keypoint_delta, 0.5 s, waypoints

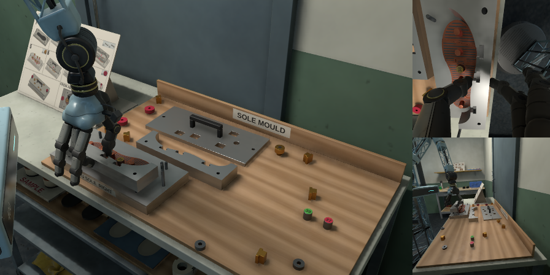R -275 630 881, 2 100 -2, -60 0 -80, 31, tips 0 -29 176, 30 97 176, 0 25 178, -30 95 176. Base. Camera 729, 0 55 84, 100 0 0

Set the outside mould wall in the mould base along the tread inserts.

R499512499491500489509501513t500523492i500500500m500465485r500500500 B500500500
